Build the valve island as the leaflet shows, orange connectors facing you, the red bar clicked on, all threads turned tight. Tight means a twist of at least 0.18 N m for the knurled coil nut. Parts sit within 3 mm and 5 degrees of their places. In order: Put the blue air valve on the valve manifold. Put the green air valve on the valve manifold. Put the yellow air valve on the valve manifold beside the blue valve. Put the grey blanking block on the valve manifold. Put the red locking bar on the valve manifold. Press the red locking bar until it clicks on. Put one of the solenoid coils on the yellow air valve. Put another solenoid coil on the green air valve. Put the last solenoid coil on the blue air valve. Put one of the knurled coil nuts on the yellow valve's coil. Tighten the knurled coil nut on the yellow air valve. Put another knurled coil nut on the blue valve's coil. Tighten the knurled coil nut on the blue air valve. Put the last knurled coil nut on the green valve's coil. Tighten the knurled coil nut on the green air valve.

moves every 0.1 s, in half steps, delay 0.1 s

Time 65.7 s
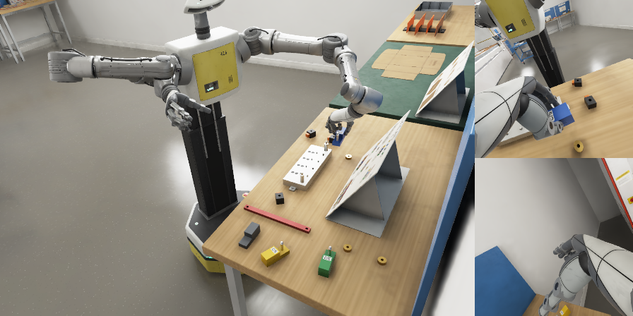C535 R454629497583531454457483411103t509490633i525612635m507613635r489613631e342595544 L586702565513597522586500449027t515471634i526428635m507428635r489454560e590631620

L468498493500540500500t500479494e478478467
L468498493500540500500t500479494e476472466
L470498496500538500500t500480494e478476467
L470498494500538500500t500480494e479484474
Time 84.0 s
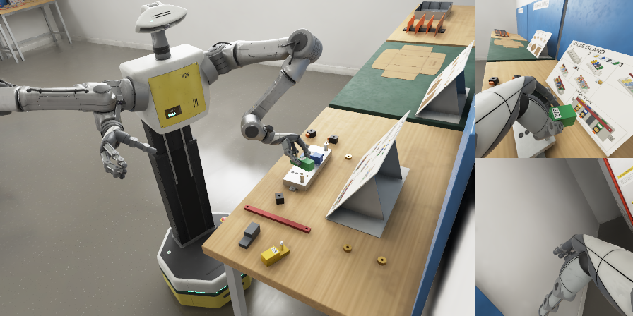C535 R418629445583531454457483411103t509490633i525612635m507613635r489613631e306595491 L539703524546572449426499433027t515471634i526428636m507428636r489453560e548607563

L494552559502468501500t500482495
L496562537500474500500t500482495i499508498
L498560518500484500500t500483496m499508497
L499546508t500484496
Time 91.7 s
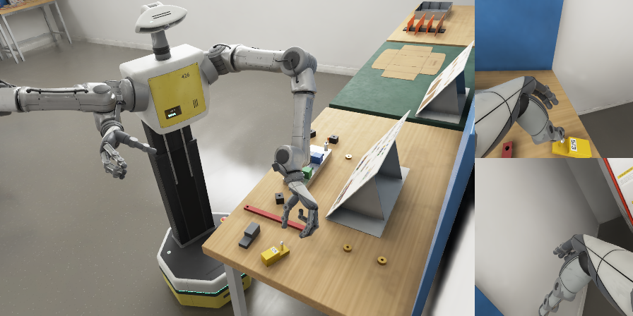C535 R417629444583531454457483411103t509490633i525612635m507613635r489613631e305595491 L518710442453573451422492562048t513481634i526417636m507417635r489456571e541618550

L456520493501538504500e511572506
L461522497501536503500
L470522500501532503500
L482518502501524503500
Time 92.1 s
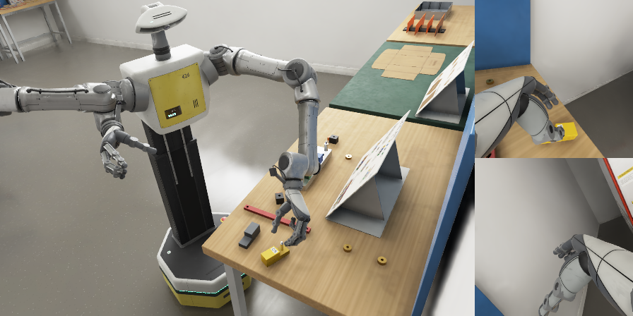C535 R418629444583531454457483411103t509490633i525612635m507613635r489613631e305595491 L509714440441573466441490580048t513481634i526417636m507417635r489456571e542629551

L494514504499514502500
L499506504499506502500
hold
hold
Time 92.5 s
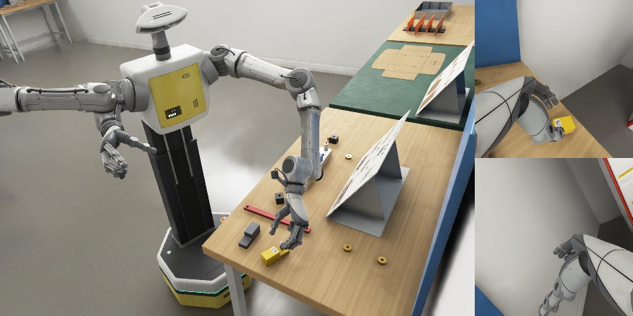C535 R418629445583531454457483411103t509490633i525612635m507613635r489613631e305595491 L507716441438573472449489585048t513481634i526417636m507417635r489456571e543640553

hold
hold
L495514502
L489532501
L484550499e481564493
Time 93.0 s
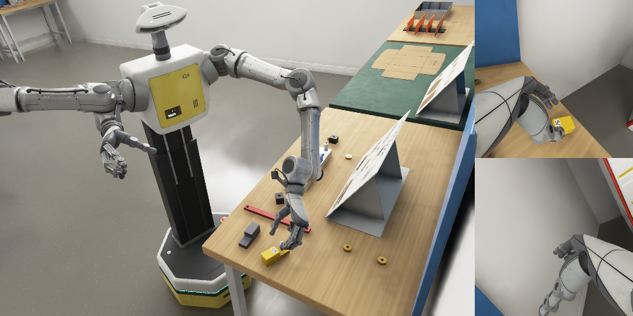C535 R418629445583531454457483411103t509490633i525612635m507613635r489613631e305595491 L507717441438573472449489585048t513481634i526417636m507417635r489456571e543641553

L484556497e478574497
L487552500e478568497
L493536502e483552500
L497516503e489532501
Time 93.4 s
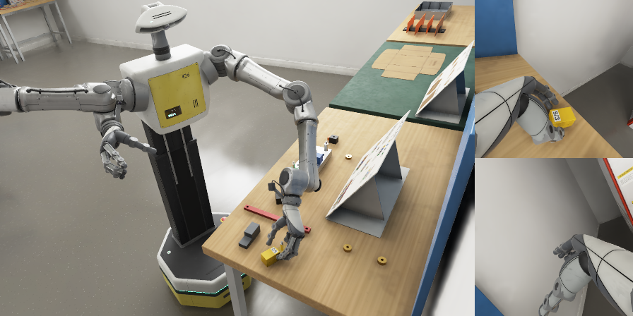C535 R418629444583531454457483411103t509490633i525612635m507613635r489613631e305595491 L504728439437573472449489585048t513481634i526417636m507417635r489456571e540653553

Le494516500
L499496502
Lt500498500i500503500m500502500
Lt501494500i500506500m500505500
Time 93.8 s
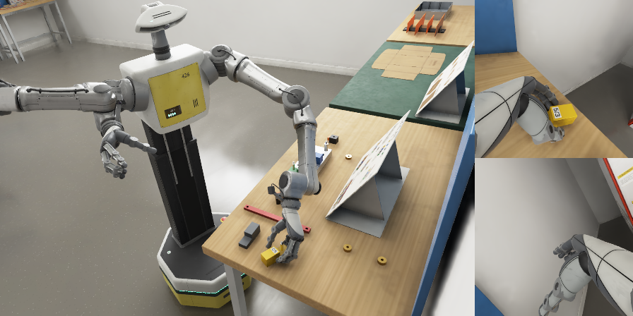C535 R418629445583531454457483411103t509490633i525612635m507613635r489613631e306594491 L503731439437573471449489585048t513481634i526417636m507417635r489456571e539656553

Lt501491500i500509500m500508500
Lt502490500i500506500m500510500
Lt500497500i500506500m500505500
Lt500501500i500505500m500499500
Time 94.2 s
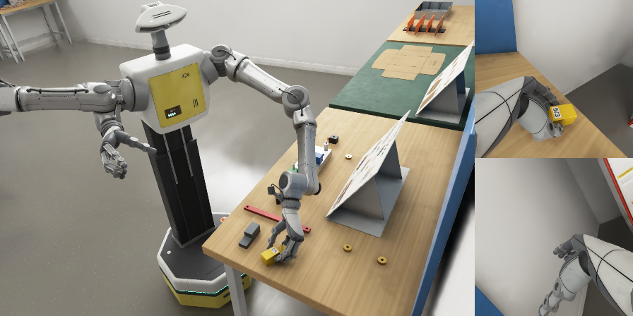C535 R418629444583531454457483411103t509490633i525612635m507613635r489613631e306594491 L503731439437573471449489585031t515473634i526426636m507425635r489456571e539656553

L499498504t501485496i499509498m500508497r500500499
Lt503467488i498515494m499516493r500500497
Lt505456480i497521492m499521491
Lt505459482r500500497
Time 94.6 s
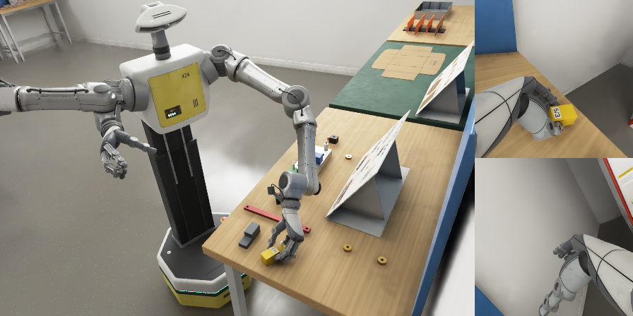C535 R418629444583531454457483411103t509490633i525612635m507613635r489613631e306594491 L503731439438573471449489585027t515471634i526429635m507427635r489456570e539656553

Lt505459481i497522492m499521491r500500497
Lt504461483i497521493m499520492r500500497
Lt503466486i497518494m499517493r500499497
Lt503470489i497516495m499516494r500499497
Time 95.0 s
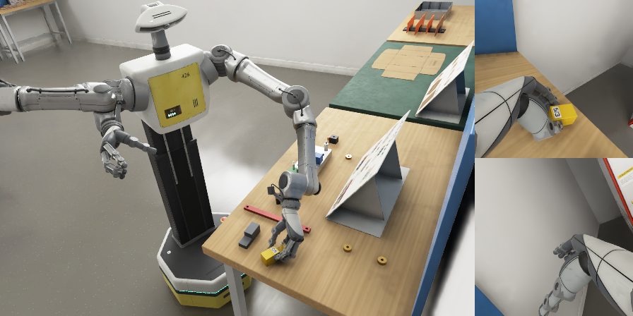C535 R418629444583531454457483411103t509490633i525612635m507613635r489613631e306594491 L503731439438573471449489585026t515470633i527429635m508427635r489456566e539656553

Lt502474491i497514496m498514495r500499497
Lt502476492i498513496m499512496r500499497
L499496504t502478493i498512496
Lt501479494i498512497m499511496r500499498
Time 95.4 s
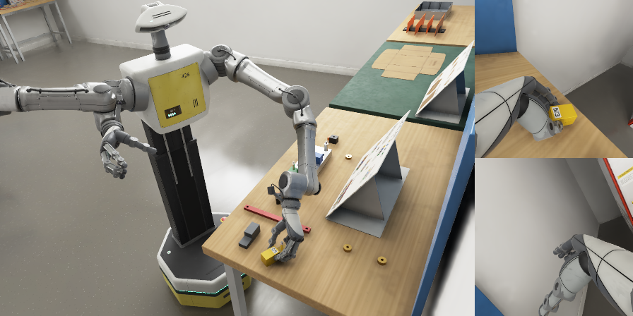C535 R418629444583531454457483411103t509490633i525612635m507613635r489613631e306594491 L503731439438573471449489585027t515470633i526428635m507427635r489455562e539656553

Lt501480494i498511497r500499499
L499496502t502478494
Lt502476492i499512496m500512496
L499486504t502472490i498514495m500513495
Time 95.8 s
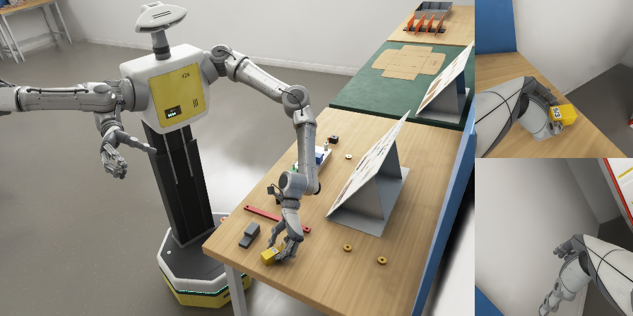C535 R418629444583531454457483411103t509490633i525612635m507613635r489613631e306594491 L503731439438573471449489585027t515471634i525428635m506427635r489454560e539656553

L499470504t502472490
L503442503t502471490i498515496m499514495
L510418508t502470489i498516495m499515494
L519398513500498500500t502470489
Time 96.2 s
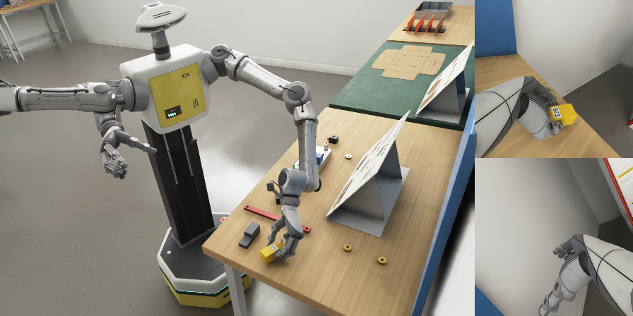C535 R418629444583531454457483411103t509490633i525612635m507613635r489613631e306594491 L503723439438573471448490585027t515470634i525428635m506427635r489453560e542646553

L530394517500496500500t502471490m500514495
L541396523t502473491i499515496
L552404528500498500500t501474491i499514496m500513495
L563410532500496500500t501475491i499513496
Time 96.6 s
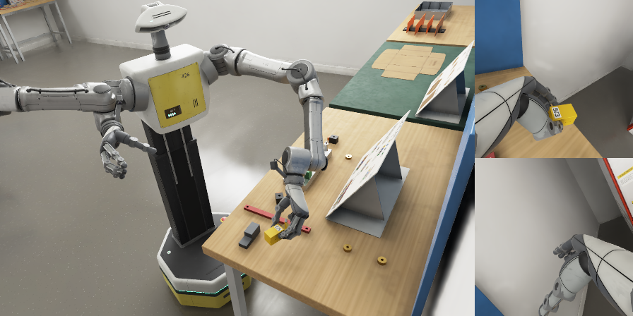C535 R417629444583531454457483411103t509490633i525612635m507613635r489613631e305594491 L509705442438573470447490584026t515471634i525429635m507427635r489453560e546631556

L567418538t501477493m499512496
L574424544502496501500t501478493i498512497m499511496
L579432548500494500500t501478493i498511497
L579436553499492502500t500479494
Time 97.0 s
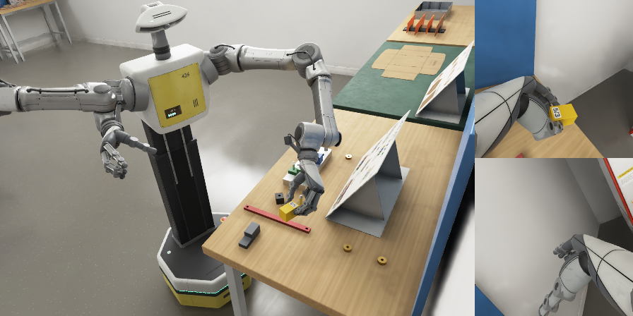C535 R418629444583531454457483411103t509490633i525612635m507613635r489613631e305595491 L523689449440573468444490582027t515471634i526429635m506427635r489453560e553620567

L579444559499490502500t500479493
L578446561500488500500t500478493m500511496
L577450565500488500500t500478493e519470568
L578456569502486501500t501475492i499513496m500512495e515470567
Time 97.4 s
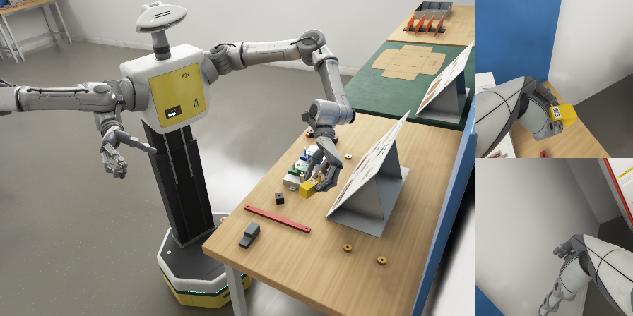C535 R418629445583531454457483411103t509490633i525612635m507613635r489613631e305595491 L539677460442573463438490578027t515471634i525428636m506427635r489453560e559614582

L575460572502484501500t501475492m500513495e513472572
L573466578500482500500t501474492i498514496e511474573
L571468584500482500500t501475492i498513496e507476577
L565474588500480500500t500475492e502472579
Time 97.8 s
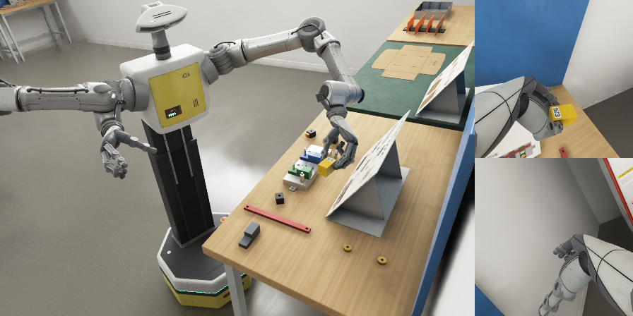C535 R418629445583531454457483411103t509490633i525612635m507613635r489613631e305595491 L555669474447573457429490570027t515471634i526429636m507427635r489453560e562607598

L560480590500478500500t500476492m499512495e496466573
L552484594500474500500t500476492i498512496
L547488597502470501500t500476492
L538492598502466501500t500476492m499512496e479448562
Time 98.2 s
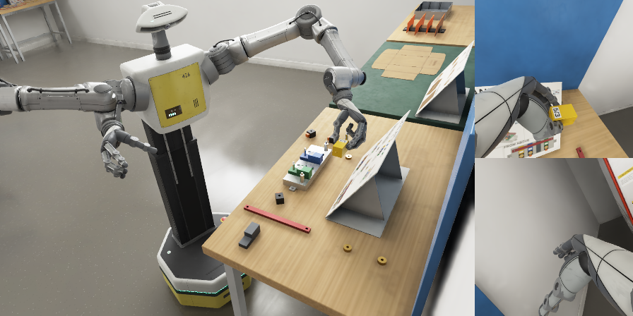C535 R418629445583531454457483411103t509490633i525612635m507613635r489613631e305595491 L570665495456572447417490555027t515471634i526429635m507427635r489453560e560596619

L528498596502464501500t500475491i498513496e476452557
L521506598502464501500t501474491m499513495e482476566
L515510603503462499500t501474491e488510583
L510514599503462499500t500474491
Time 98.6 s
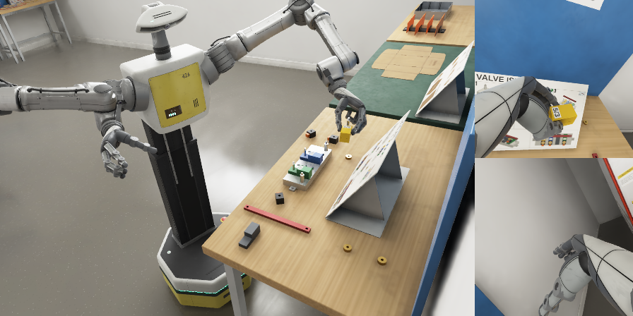C535 R418629445583531454457483411103t509490633i525612635m507613635r489613631e306595491 L576665512468572438407489536027t515471633i525429635m507427635r489453560e556590630

L502516585503462499500t500474491i499514496
L494520574502462501500t500474491
L489522568503462499500t500474491
L487526569503462499500t500474491
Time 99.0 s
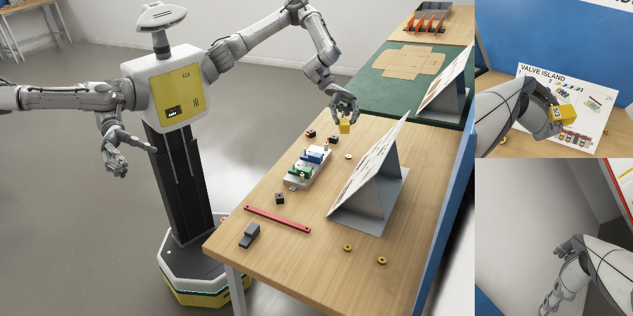C535 R418629445583531454457483411103t509490633i525612635m507613635r489613631e306594491 L578669530486572432401489509027t515471634i526429635m506427635r489453560e554594645

L482530572503462499500t500474491i498513496
L478534571502462501500t500475492
L475536566502462501500t500475492
L473540559502460501500t500475492
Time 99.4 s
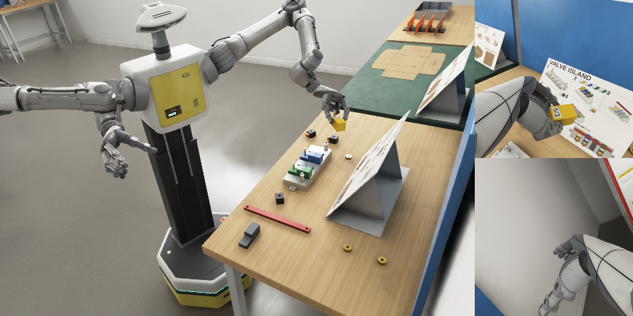C535 R418629445583531454457483411103t509490633i525612635m507613635r489613631e306594491 L576675545505572431402489482027t515471634i526429635m506427635r489453560e553597651

L473542554503460499500t500475492m500512495e518498455
L472546552503462499500t500476492e521500444
L470548549501462498500t499476492e526506431
L469556547500462500500t499476492i498512496e529514415
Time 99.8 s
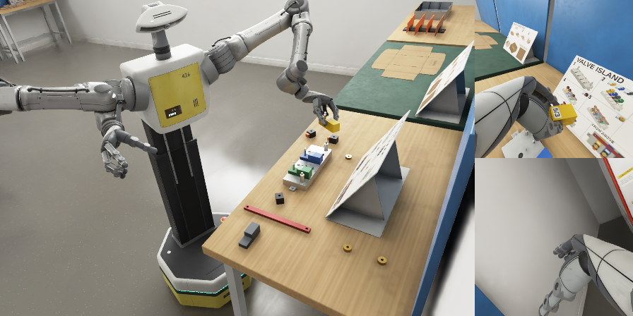C535 R418629445583531454457483411103t509490633i525612635m507613635r489613631e306594491 L571685558525572436412489453027t515471634i526429635m507427635r489453560e557598642

L469560540502462501500t499476492
L472566533502462501500t499475492
L474574527502460501500t500474491i498513496m499513495
L478584522502464501500t500474491
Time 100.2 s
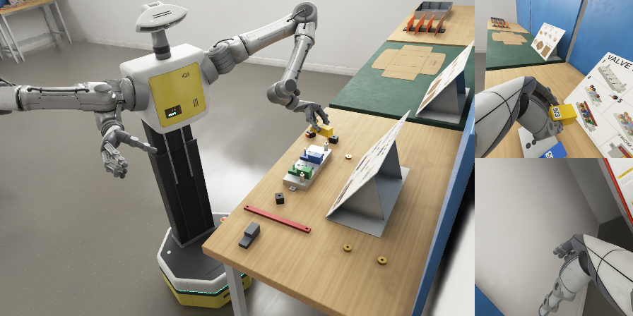C535 R418629445583531454457483411103t509490633i525612635m507613635r489613631e306594491 L566696565539572443426489434027t515471634i526429635m507427635r489453560e561602628

L482590515502470501500t500473491
L488582511502478501500t500473491e508572422
L494564506t500473491
L494538504t499473491
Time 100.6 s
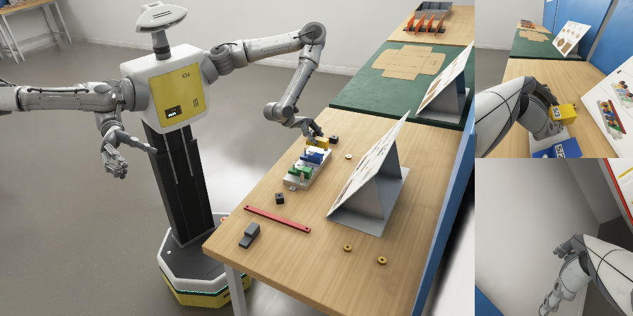C535 R418629445583531454457483411103t509490633i525612635m507613635r489613631e306595491 L564714569551572454442489419027t515471634i525429635m507427635r489453560e565617609

L497514503500500500500t499473491
Lt499474491
Lt499474491
L497498501t499474491
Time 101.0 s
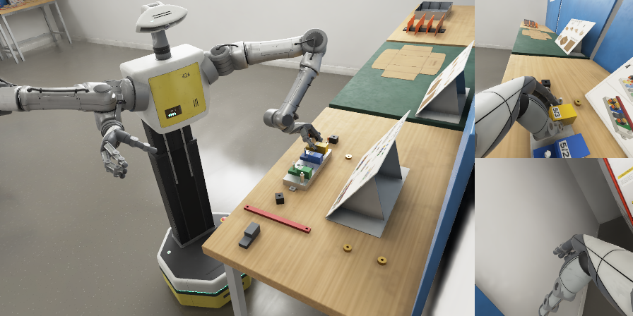C535 R418629445583531454457483411103t509490633i525612635m507613635r489613631e306595491 L563719569552573454443489418027t515471634i525429635m507428635r489453560e565621606

Lt499473491
Lt499473491
Lt499473491
Lt499473491
Lt499473491
L497500501t499474491
Lt499474491
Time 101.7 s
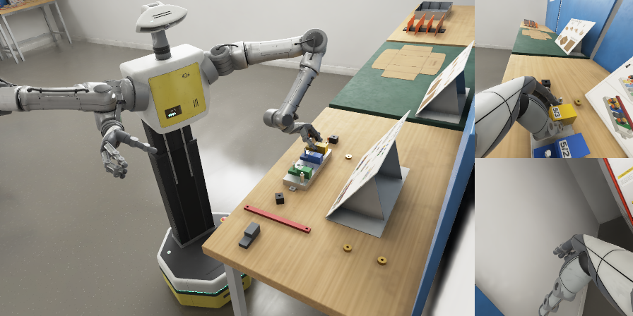C535 R418629445583531454457483411103t509490633i525612635m507613635r489613631e306595491 L563719569551573454443489418027t515471634i525429635m507428635r489453560e565621606

L499498502t499474491
Lt499473491
L499498502t498473491
L497500501503500499500t498473491
L498500499t498473491
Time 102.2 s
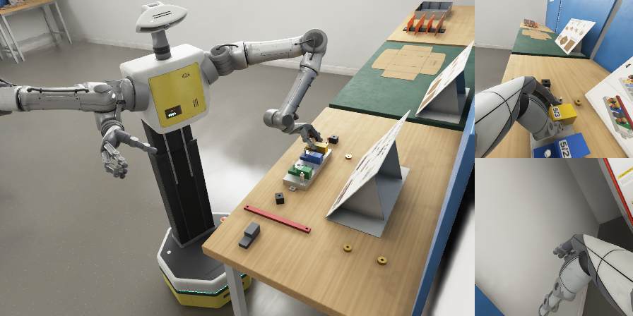C535 R418629445583531454457483411103t509490633i525612635m507613635r489613631e306595491 L563720569552573455443490418027t515471634i525429635m507428635r489453560e565622606

L498500499503500499500t498473491
L498500499503500497500t498474491
L497500501503500497500t498474491
L497502501503500497500t498474491
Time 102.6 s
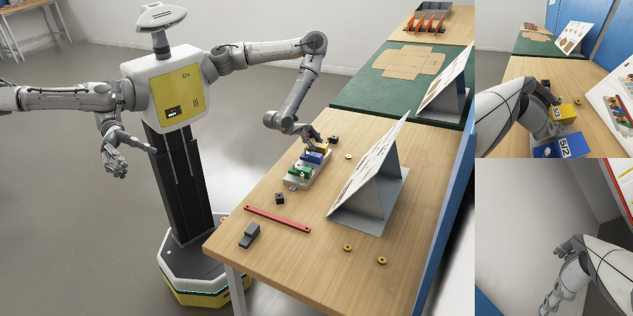C535 R418629445583531454457483411103t509490633i525612635m507613635r489613631e306595491 L563720569553573456443492418027t515471634i525429635m507428635r489453560e565622604

L499504502t498473491
L499506502t498473491
L499508502t498473491
L497508501t498473491
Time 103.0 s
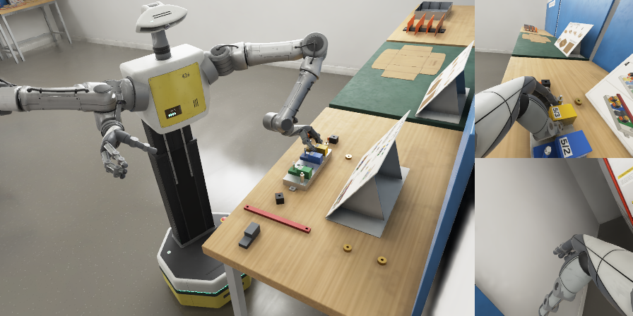C535 R418629445583531454457483411103t509490633i525612635m507613635r489613631e306595491 L563722569553573457443494418027t515471634i525429635m507428635r489453560e565624602

L497508501t498473491
L499508502t498474491
L499506502t497474491
Lt497474491
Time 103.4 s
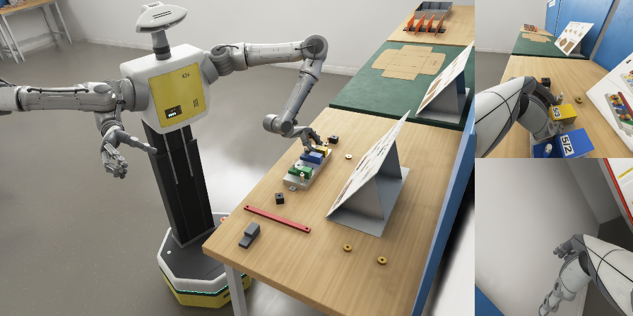C535 R418629445583531454457483411103t509490633i525612635m507613635r489613631e306595491 L563723569553573457443494418026t515471634i525428635m507428635r489453560e565626602

Lt497473491
Lt497473491
L499498502t497473491
Lt497473491m500514495
Lt497473491
Lt497473491
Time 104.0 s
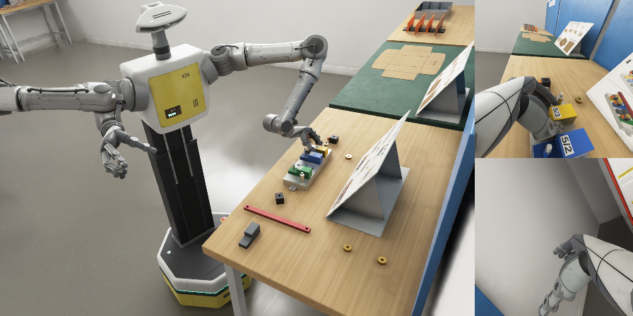C535 R418629445583531454457483411103t509490633i525612635m507613635r489613631e306595491 L563723568553573457443494418026t515471634i525428635m507428635r489453560e565626602

L499498502t497473491
Lt497473491
Lt497473491
Lt497473491
Lt497473491
Lt498486496i499507498m499507497
Lt500499500i500501500m500501500
Lt500501500i500499500m500499500
hold
Lt500501500i500499500m500499500
Li500499500
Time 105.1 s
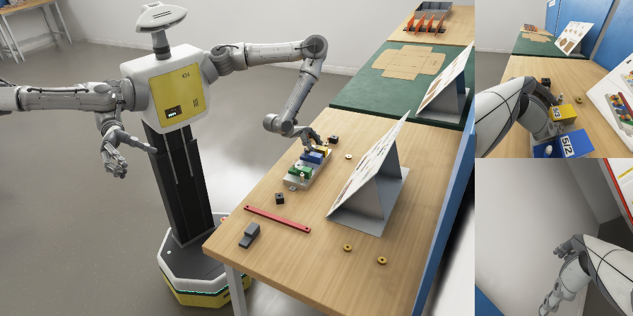C535 R418629445583531454457483411103t509490633i525612635m507613635r489613631e306595491 L563723569553573457443493418030t515472634i526426635m507425635r489453560e565625602

Lt500503500i500497500m500498500
Li500498500
Lt499504500
hold
Lt499504500
Lt499505500
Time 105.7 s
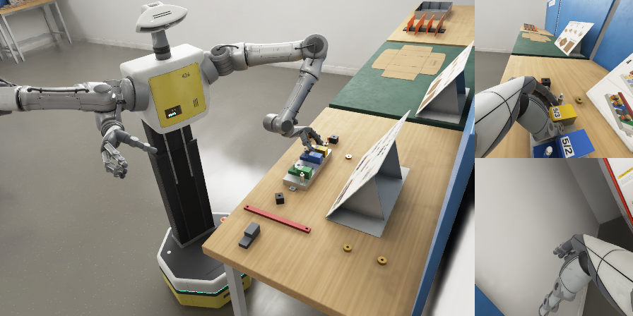C535 R418629445583531454457483411103t509490633i525612635m507613635r489613631e306595491 L563723569553573457443493418033t515473634i526424635m507424635r489453560e565625602

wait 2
L497482503t499505500
L494460504500500500500t499507500i500499500m500499500
L491436501501506503500t499508500i500495500m500495500r500502505
L487426495505514504500t499504500i500494500m500494500
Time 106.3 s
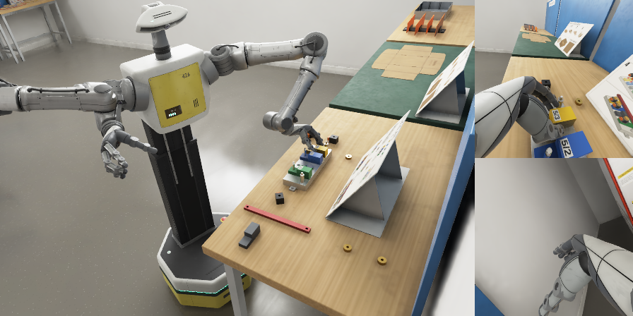C535 R418629445583531454457483411103t509490633i525612635m507613635r489613631e306595491 L563720569553573457443493418038t514478634i526424635m507423635r489453560e565622604

L476434477508522507500i500495500r500501506
L465452454509530510500t500499501r500501506
L454466436511534510500r500501505e490464463
L450474426514536509500t500499500r500501504e488468443
